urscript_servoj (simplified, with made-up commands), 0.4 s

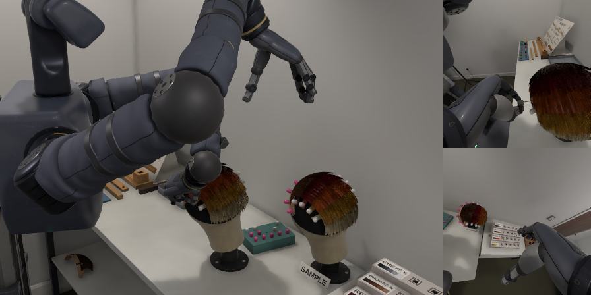R joints 130 40 -84 100 94 -97 60, 487 -148 618, 0 0 -100, 100 0 0, 96, tips 15 -12 123, 21 106 124, 4 106 125, -13 107 122, -28 104 102. L joints 101 5 -115 108 115 -107 -116, 354 107 267, 28 36 -89, 73 -68 -5, 0, tips 15 -36 124, 16 -58 125, 6 -45 63, -10 -43 56, -22 -42 51. Torso joints 755. Base. Camera 189 -1001 849, 20 91 -36, 98 -21 3
right: servoj([2.2739, 0.6930, -1.4704, 1.7409, 1.6386, -1.6994, 1.0558])
right: rq_move(0)
right: set_thumb([0.015, -0.012, 0.123])
right: set_index([0.021, 0.106, 0.124])
right: set_middle([0.004, 0.106, 0.125])
right: set_ring([-0.013, 0.107, 0.122])
right: set_little([-0.028, 0.104, 0.102])
left: servoj([1.7700, 0.0850, -2.0017, 1.8899, 2.0006, -1.8608, -2.0243])
left: rq_move(254)
left: set_thumb([0.015, -0.036, 0.124])
left: set_index([0.016, -0.058, 0.125])
left: set_middle([0.006, -0.045, 0.063])
left: set_ring([-0.010, -0.043, 0.056])
left: set_little([-0.022, -0.042, 0.051])
set_torso([0.755])
set_base([0.000, 0.000, 0.0000])

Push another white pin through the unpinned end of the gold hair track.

left: servoj([1.7685, 0.0935, -2.0062, 1.8891, 1.9915, -1.8615, -2.0329])
left: rq_move(255)
left: set_thumb([0.017, -0.051, 0.119])
left: set_index([0.018, -0.044, 0.120])
left: set_ring([-0.011, -0.043, 0.055])
left: set_little([-0.021, -0.041, 0.051])
set_base([0.000, 0.000, 0.0001])
